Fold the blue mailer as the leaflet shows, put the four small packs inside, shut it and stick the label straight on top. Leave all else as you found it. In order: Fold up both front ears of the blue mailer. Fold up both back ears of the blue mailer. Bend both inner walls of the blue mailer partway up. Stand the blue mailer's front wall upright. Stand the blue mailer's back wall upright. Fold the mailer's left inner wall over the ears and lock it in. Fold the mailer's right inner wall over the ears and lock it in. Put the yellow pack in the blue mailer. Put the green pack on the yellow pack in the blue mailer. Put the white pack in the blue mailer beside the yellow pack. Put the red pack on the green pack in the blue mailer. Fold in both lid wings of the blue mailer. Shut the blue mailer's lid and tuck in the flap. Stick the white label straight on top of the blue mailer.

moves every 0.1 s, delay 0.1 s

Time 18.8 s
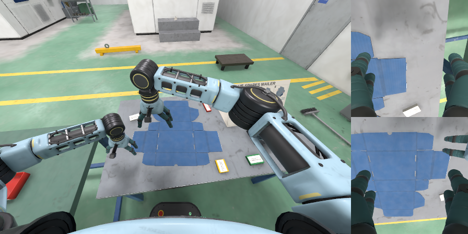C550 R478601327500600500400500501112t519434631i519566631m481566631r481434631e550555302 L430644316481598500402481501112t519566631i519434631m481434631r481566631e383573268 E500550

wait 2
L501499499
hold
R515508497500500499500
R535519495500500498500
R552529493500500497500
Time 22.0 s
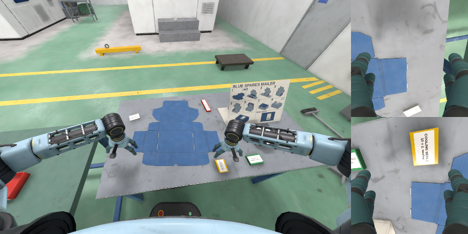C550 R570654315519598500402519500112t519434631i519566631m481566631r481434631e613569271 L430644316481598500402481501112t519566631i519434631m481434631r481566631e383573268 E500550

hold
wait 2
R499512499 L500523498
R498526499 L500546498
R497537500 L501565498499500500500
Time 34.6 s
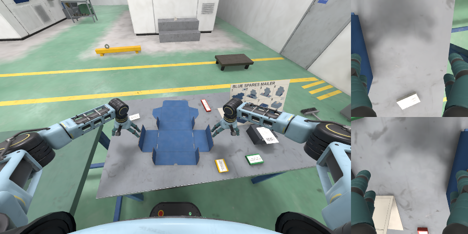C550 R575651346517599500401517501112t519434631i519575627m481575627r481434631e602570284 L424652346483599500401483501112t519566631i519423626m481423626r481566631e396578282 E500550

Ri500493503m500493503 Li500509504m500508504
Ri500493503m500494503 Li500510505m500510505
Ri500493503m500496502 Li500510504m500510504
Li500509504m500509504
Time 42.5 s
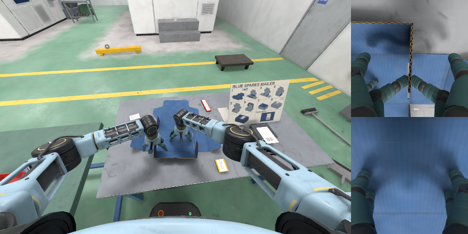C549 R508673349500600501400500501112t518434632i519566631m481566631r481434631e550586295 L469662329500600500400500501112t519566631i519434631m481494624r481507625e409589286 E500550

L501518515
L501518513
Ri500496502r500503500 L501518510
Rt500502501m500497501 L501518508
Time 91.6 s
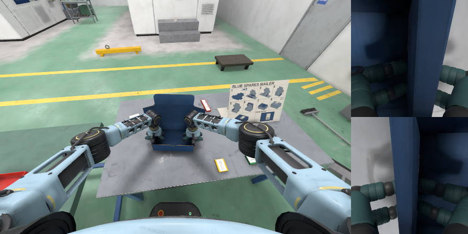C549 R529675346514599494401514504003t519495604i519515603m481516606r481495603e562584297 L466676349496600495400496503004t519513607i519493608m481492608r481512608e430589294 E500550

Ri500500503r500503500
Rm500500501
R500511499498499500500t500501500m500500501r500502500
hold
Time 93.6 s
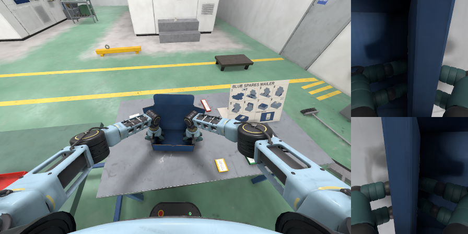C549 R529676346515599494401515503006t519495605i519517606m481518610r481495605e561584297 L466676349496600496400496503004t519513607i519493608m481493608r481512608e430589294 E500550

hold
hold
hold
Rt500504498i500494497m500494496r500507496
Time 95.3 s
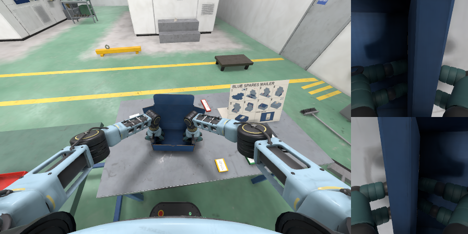C549 R529676346514599495401515503007t519494605i519517606m481518610r481494605e561584297 L466676349496600496400496503004t519513607i519493608m481493608r481512608e430589294 E500550

Ri500501500m500501500
Rt500496501i500498501m500497500r500496501
Rt500495503i500496502m500496500r500495503
Rt500495503r500495504
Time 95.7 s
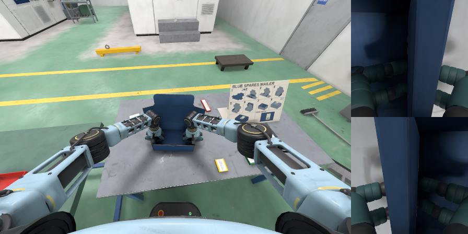C549 R529676346514599495401514503013t519490605i519519606m481520610r481490605e561584297 L466676349496600496400496503004t519513607i519493608m481493608r481512608e430589294 E500550

R503512498t500496502i500498502r500496503
Rt500498501m500498499
Ri500499501
Ri500499501
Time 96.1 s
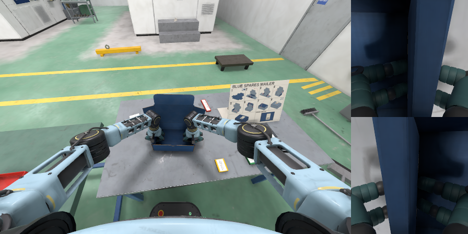C549 R529676346514599495401514503015t519485608i519516608m481517610r481486608e561584297 L466676349496600496400496503004t519513607i519493608m481493608r481512608e430589294 E500550

hold
Ri500499501
Rm500498499
hold
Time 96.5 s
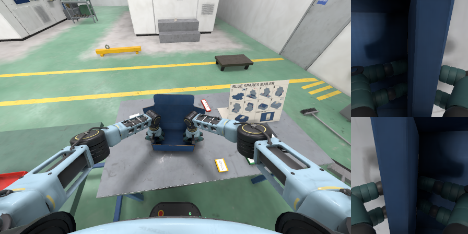C549 R529676346514599495401514503015t519485608i519516609m481517610r481485608e561585297 L466676349496600496400496503004t519513607i519493608m481493608r481512608e430589294 E500550

Ri500498500
Rt500494500i500505500m500504499r500493500 Lt500495497i500508493m500509493r500492494
R501508498497500502500t500493501i500507500m500507499r500492501 L498507499t500498499i500503498m500503498r500497498
R499506499497500504500i500508500m500507499e501499500 L497506499t500501500i500499500m500499500r500501500
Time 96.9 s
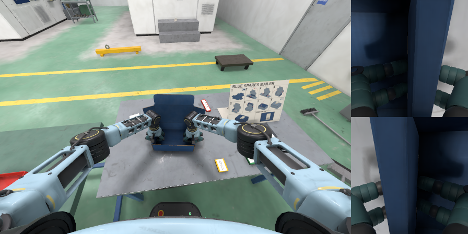C549 R529676346514599495401514503017t519484609i519516609m481517609r481484608e561585297 L466676349496600496400496503004t519513607i519493608m481493608r481512608e430589294 E500550

R497503500498501506500t500497500i500505500m500504500 L497504499497500500500t500503500i500497500m500497500r500503500
R496501500498501507500i500502500 L498502499t500505499i500495499m500495499r500505499
R496498501498501507500t500499500 L498500499t500511500i500485499m500485499r500511500
R496493501498500507500 L498496500498501499500t500507501i500485500m500485500r500508501
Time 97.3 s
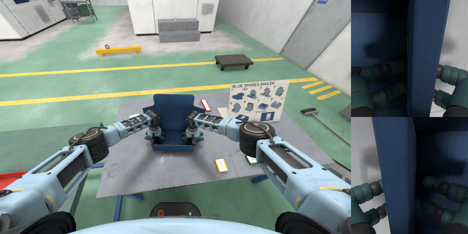C549 R528676345509599494401510503030t519478609i519524609m481523609r481478609e563583296 L466676348496600495400496503010t519516608i519489609m481489609r481515608e429589294 E500550

R496483501500500507500 L498486500499501498500i500490500m500490500
R498470501502500506500 L499472500501500497500m500497500
R499456500504500504500 L500456500504500497500
R500445500506500503500 L500445501505500497500i500501500
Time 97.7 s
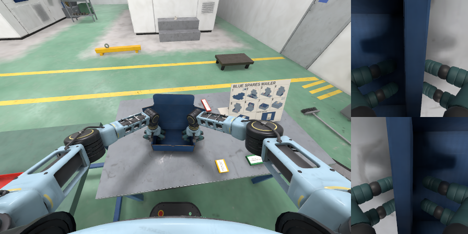C550 R527672345503600494400503503030t519477609i519524609m481523609r481477609e569581295 L466672347498600494400498504030t519523609i519476609m481476609r481523609e426588291 E500550

R500439500505500502500 L500439501505500498500
R500439500e522470503 L499440501
R500455500 L499456500
L500475499
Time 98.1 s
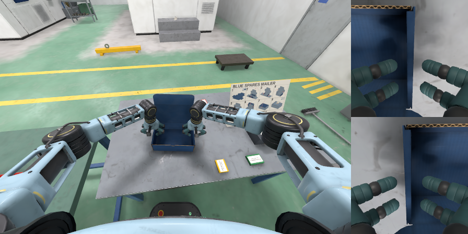C550 R526654346500600500400500504030t519477609i519524609m481523609r481477609e579572296 L466654348500600500400500504029t519523609i519477609m481477609r481523609e416582292 E500550

L500489499
hold
hold
hold
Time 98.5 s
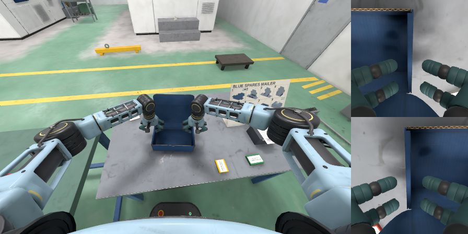C550 R526647346500600500400500504030t519477609i519524609m481523609r481477609e581569296 L466648348500600500400500504029t519523609i519477609m481477609r481523609e414580292 E500550

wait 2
R501500498 L500500498
R502500497 L500499497
hold
L499499497
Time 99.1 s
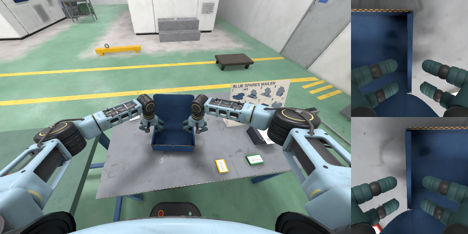C550 R527647345500600500400500503030t519477609i519524609m481523609r481477609e581569296 L466648348500600500400500503029t519523609i519477609m481477609r481523609e414580292 E500550

hold
L500500498
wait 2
Lt500501501i500499501m500500501r500501501
Lt500506509i500494509m500494509r500506509
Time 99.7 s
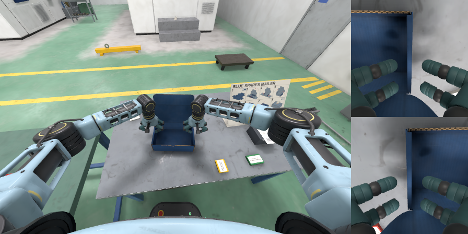C550 R527648345500600500400500503030t519477609i519524609m481523609r481477609e581569296 L466648347500600500400500503029t519523609i519477609m481477609r481523609e413580292 E500550

Lt500519518i500480519m500480519r500520519
Lt500532520i500466521m500466521r500534521
Lt500535513i500464514m500464514r500536514
Li500477506m500477506r500523506
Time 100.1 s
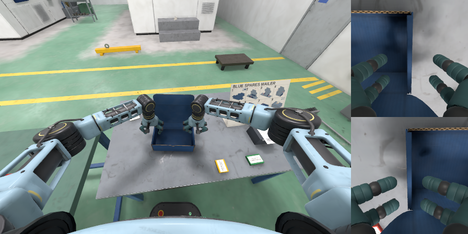C550 R527648345500600500400500503030t519477609i519524609m481523609r481477609e581569296 L466648347500600500400500503078t519548629i519454629m481454629r481546629e413580292 E500550

Lt500512501i500486501m500486501r500514501
Lt500504500i500494500m500494500r500506500
hold
Rm500500501r500499501
Rt500494508i500505508m500506508r500494508
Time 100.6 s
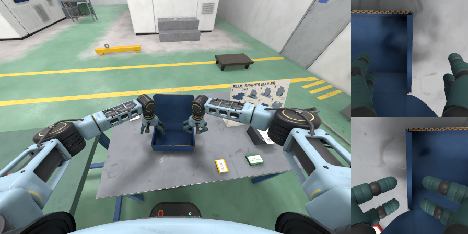C550 R527648345500600500400500503030t519477609i519524609m481523609r481477609e581569296 L466648347500600500400500503112t519566631i519434631m481434631r481566631e413580292 E500550

Rt500481518i500519518m500520519r500480518
Rt500467521i500534521m500534521r500466521
Rt500464513i500536514m500536514r500464514
Ri500523506m500523506r500476506
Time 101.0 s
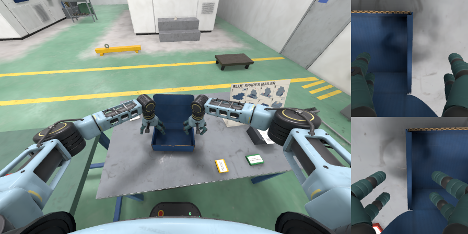C550 R527648345500600500400500503078t519452630i519546629m481546629r481454629e581569296 L466648347500600500400500503112t519566631i519434631m481434631r481567631e413580292 E500550

Ri500514501m500514501r500486501
Ri500506500r500494500
hold
R504499494t500507501i500493500m500492500r500507500 L496497500
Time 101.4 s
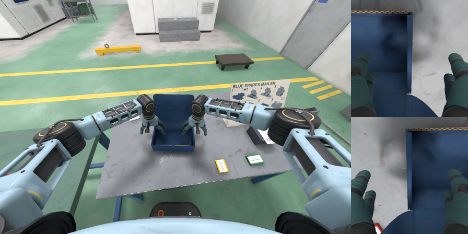C550 R527648345500600500400500503112t519434631i519566631m481566631r481434631e581569296 L466648347500600500400500503112t519566631i519434631m481434631r481567631e413580292 E500550

R517497478500497500500t500513500i500488500m500488500r500512500 L483487505
R533496460500495500500t500512500 L468476510e484485499
R543499446500493500500t500510499i500490499m500490499r500510499 L457468513
R548503439500493500500t500501500i500499500m500499500r500501500 L455467514
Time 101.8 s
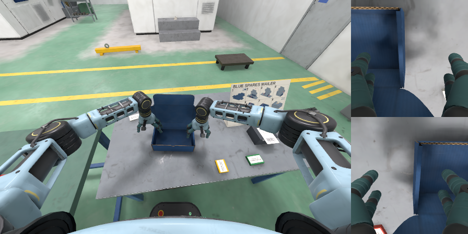C550 R533647338500600501400500500092t519447631i519555632m481555632r481445632e588568293 L460644349500600500400500504112t519566631i519434631m481434631r481567631e411578291 E500550

R549509437499494500500t500511501i500483501m500483501r500517501 L467476510
R549514438499494500500t500504500i500496500m500496500r500504500 L481486505
R549520440499495500500e543495455
R549524441499495500500t500507499i500491499m500491499r500509499 L498498500
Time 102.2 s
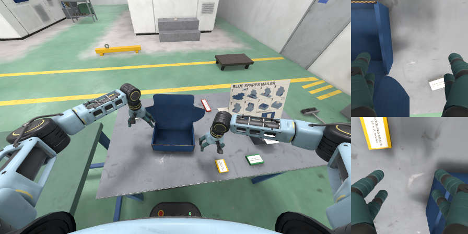C550 R548650320500600501400500493075t519454632i519546632m481545632r481454632e605567281 L450637353500600500400500504112t519566631i519434631m481434631r481567631e405573291 E500550

R549528442499495500500t500499500i500501499m500501499r500499499
R545528447499496500500
R531521463
R517511479
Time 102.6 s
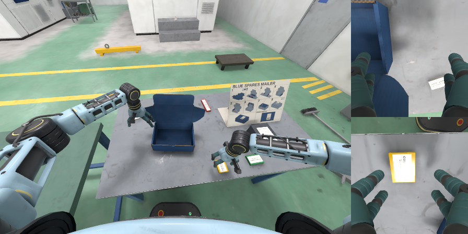C550 R563659302499600501401500488075t519454631i519545631m481545631r481455631e617566266 L449636353500600500400500503112t519566631i519434631m481434631r481567631e405573291 E500550

hold
hold
R500500498
hold
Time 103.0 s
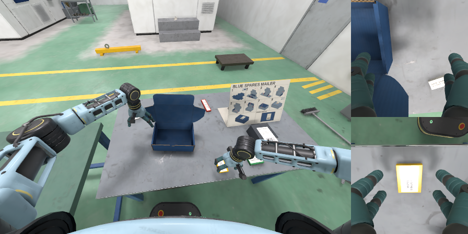C550 R566660299500600500401500488078t519453631i519547631m481547631r481453631e619565261 L449637353500600500400500503112t519566631i519434631m481434631r481567631e405573291 E500550

hold
hold
L499499499
L499499499
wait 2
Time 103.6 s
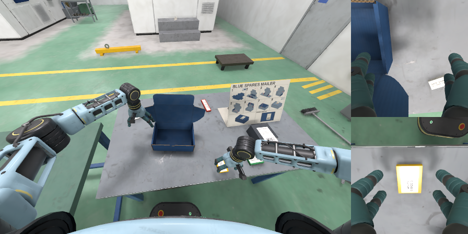C550 R566661299500600500401500488078t519453631i519547631m481547631r481453631e619565261 L449636353500600500400500503112t519566631i519434631m481434631r481567631e405573291 E500550

R499511505t500504500i500494500m500495500r500506500
R499521511
R498527512t500504500m500495500
R498525511t500504500i500495500m500495500r500505500
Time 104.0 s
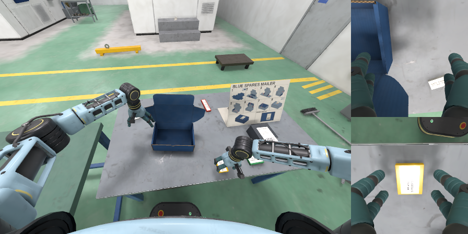C550 R566664301500600500401500488070t519456631i519543631m481543631r481457631e618567263 L449636353500600500400500503112t519566631i519434631m481434631r481567631e405573291 E500550

R499521506t500504500i500495500m500495500r500505500
R499517502t500504500i500495500m500495500r500505500
R500511500t500505500i500495500m500495500r500505500
Rt500505500i500495500m500495500r500505500
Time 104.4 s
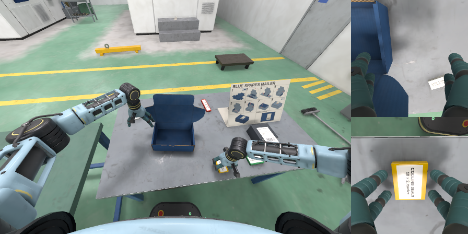C550 R565671303500600500401500488061t519461631i519538631m481538631r481462631e615570267 L449636353500600500400500504112t519566631i519434631m481434631r481567631e405573291 E500550

Rt500505500i500495500m500495500r500505500
R499500499500499500500t500505500i500495500m500495500r500505500
Rt500505500i500495500m500499500r500501500
Rt500503500m500496500r500504500
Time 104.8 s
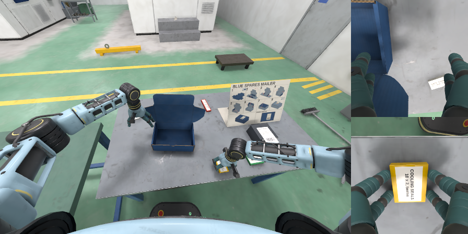C550 R565672303500600500401500487052t519466631i519534631m481535631r481466631e615571267 L449636353500600500400500503112t519566631i519434631m481434631r481567631e405573291 E500550

Rt500506499i500490499m500489499r500511499
Rt500510498i500484497m500483497r500517497
Ri500484497r500516497
hold
hold
R500499500
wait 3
R498486500
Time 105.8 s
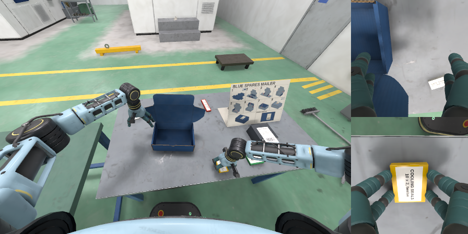C550 R565672304500600500401500487049t519467631i519533631m481533631r481468631e614571267 L449636353500600500400500503112t519566631i519434631m481434631r481567631e405573291 E500550

R495473503500501500500
R481462516500502500500
R466458531500503500500e485491527
R453456543500504500500
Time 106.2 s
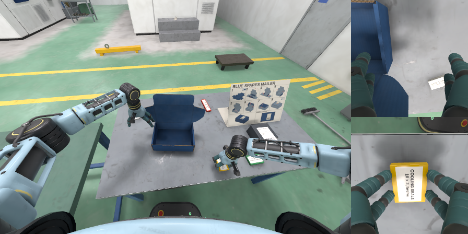C550 R563666305500600500401500488049t519467631i519533631m481533631r481468631e615569267 L449636353500600500400500503112t519566631i519434631m481434631r481567631e405573291 E500550

R445457549500505500500
R440461550500505500500
R436466549500506500500
R432474547500506500500
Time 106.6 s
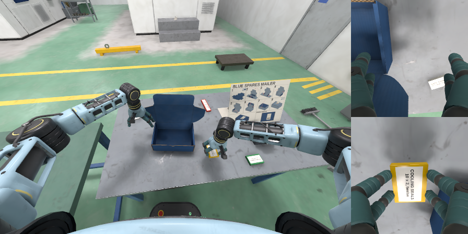C550 R548653320500600500400500493049t519467631i519533631m481533631r481468631e606567280 L449637353500600500400500503112t519566631i519434631m481434631r481567631e405573291 E500550

R429482545501506500500e433503543
R426490544501505500500e425505538
R426496542501505500500e421506530
R435506535501504501500
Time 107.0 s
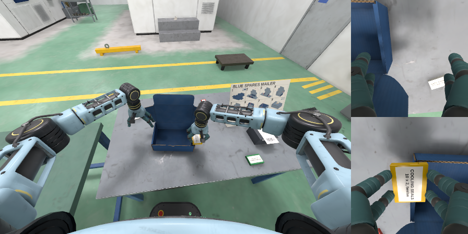C550 R527646335500600499400500499049t519467631i519533631m481533631r481468631e586568294 L449636353500600500400500503112t519566631i519434631m481434631r481567631e405573290 E500550

R448518527501504501500
R467533517
R483545508
R495553503
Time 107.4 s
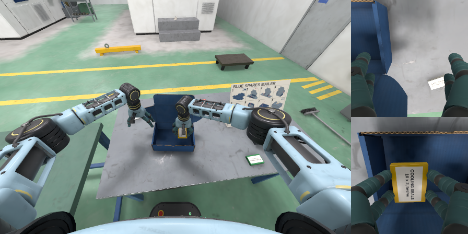C550 R509651345500600498400500503049t519467631i519533631m481533631r481468631e565572299 L449637353500600500400500504112t519566631i519434631m481434631r481567631e405573290 E500550

R500553500
R502544499
R503533498
R503520498
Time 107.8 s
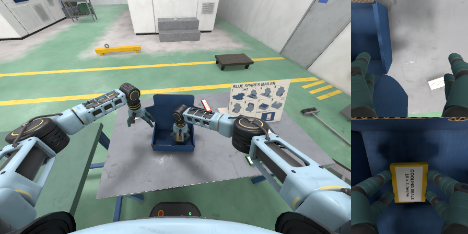C550 R506666347500600499400500504049t519467631i519533631m481533631r481468631e556581296 L449637353500600500400500503112t519566631i519434631m481434631r481567631e405573290 E500550

hold
hold
hold
hold
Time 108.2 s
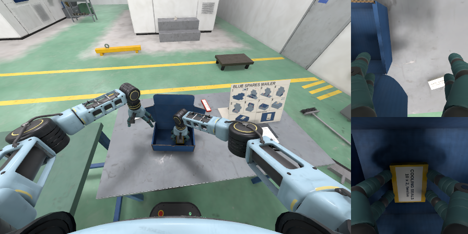C550 R507671346500600499400500504049t519467631i519533631m481533631r481468631e554583295 L449637353500600500400500503112t519566631i519434631m481434631r481567631e405573290 E500550

hold
hold
hold
R502499499
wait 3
R501498499t500506499i500488498m500488498r500511498
R501494498t500502500i500496500m500496500r500504500
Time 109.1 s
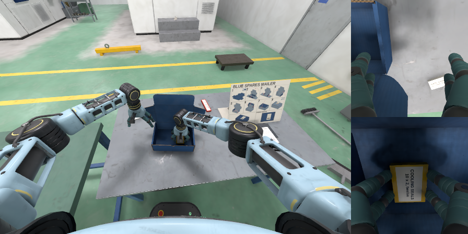C550 R507672347500600500400500504049t519467631i519533631m481533631r481468631e554583295 L449637353500600500400500503112t519566631i519434631m481434631r481567631e405573290 E500550

R501479498t500499500i500501500m500501500r500499500
R501462498t500497500i500503500m500503500r500497500e518479510
R501449499t500495500i500505500m500505500r500495500
R503443498t500485500i500515500m500515500r500485500
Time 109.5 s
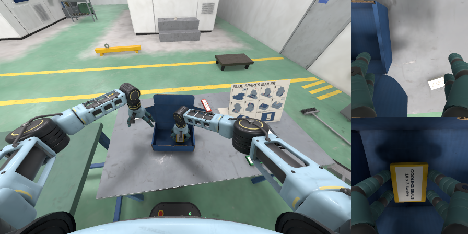C550 R507664347500600500400500504054t519465631i519535631m481536631r481465631e557581296 L449637353500600500400500503112t519566631i519434631m481434631r481567631e405573290 E500550

R510446496500503500500t500488500i500513500m500512500r500487500
R520452492500507500500i500509500r500491500
R540467486499516500500t500498500
R559481480499524500500e562486488
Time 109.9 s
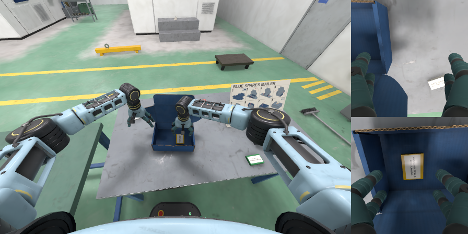C550 R510648345500600501400500508079t519452631i519547631m481547631r481453631e567572299 L449637353500600500400500503112t519566631i519434631m481434631r481567631e405573290 E500550

R572493475499530500500
R579500473499532500500
R580506471499533500500
R580509471499533500500
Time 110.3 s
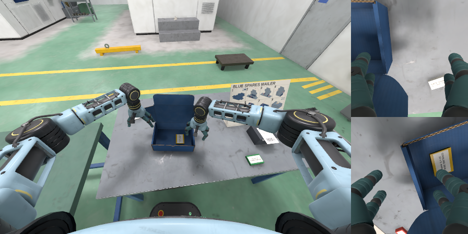C550 R532645339499600501407499538079t519452631i519547631m481548631r481453631e587568294 L449637353500600500400500504112t519566631i519434631m481434631r481567631e405573290 E500550

R580512471499533500500
R580514471499533499500e549493456
R580515471499532499500
R579516471499531500500
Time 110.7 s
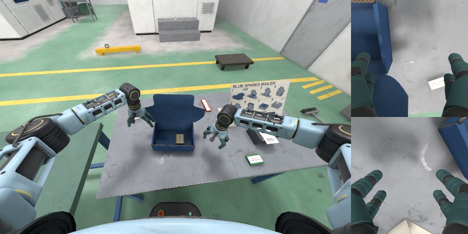C550 R557649330499600501427499568079t519452631i519547631m481548631r481453631e606567280 L449636353500600500400500503112t519566631i519434631m481434631r481567631e405573291 E500550

R578516472499530500500
R578517471499529500500
R578516472499528499500
R578516472500527499500
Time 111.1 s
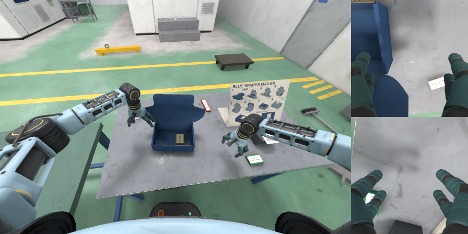C550 R581655321499600500453499588079t519452631i519547631m481548631r481453631e617565265 L449636353500600500400500503112t519566631i519434631m481434631r481567631e405573291 E500550

R578516472500527499500
R574514473500525499500
R554510480500518499500
R530505488
